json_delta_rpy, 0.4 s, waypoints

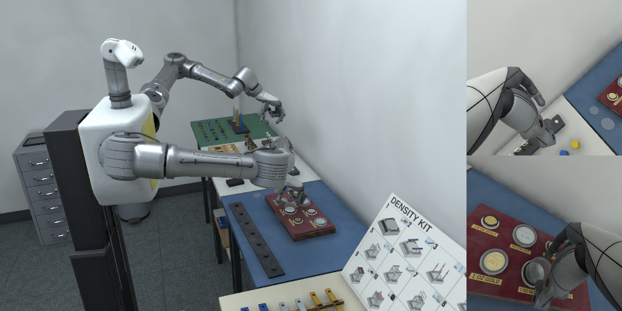R 597 111 62, -8 1 -100, 99 -7 -8, 26, tips 15 21 123, 17 78 124, 7 48 68, -12 46 60. L 580 410 292, 0 0 -100, -100 2 0, 14, tips 16 -29 123, 18 -72 124, 7 -47 80, -11 -44 71. Base. Camera 335 -1167 851, 4 91 -40, 100 -7 -6

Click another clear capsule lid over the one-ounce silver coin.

{"right": {"position": {"x": 1.3, "y": 3.9, "z": -10.1}, "rotation": {"roll": -0.2, "pitch": 1.6, "yaw": 0.0}, "grip": 0.11, "thumb": {"thumb_x": 0.5, "thumb_y": 8.4, "thumb_z": -2.2}, "index": {"index_x": 1.3, "index_y": -9.0, "index_z": -2.6}, "middle": {"middle_x": 0.0, "middle_y": 0.0, "middle_z": -0.1}, "ring": {"ring_x": 0.0, "ring_y": 0.0, "ring_z": -0.1}}, "left": {"position": {"x": -0.3, "y": 0.1, "z": 0.1}, "thumb": {"thumb_x": 0.3, "thumb_y": -0.8, "thumb_z": -0.1}, "index": {"index_x": -0.2, "index_y": 0.0, "index_z": 0.0}, "middle": {"middle_x": 0.0, "middle_y": -0.1, "middle_z": 0.2}, "ring": {"ring_x": 0.0, "ring_y": 0.0, "ring_z": 0.1}}, "base": {"forward": -0.1, "left": 0.0, "turn_left": 0.0}}
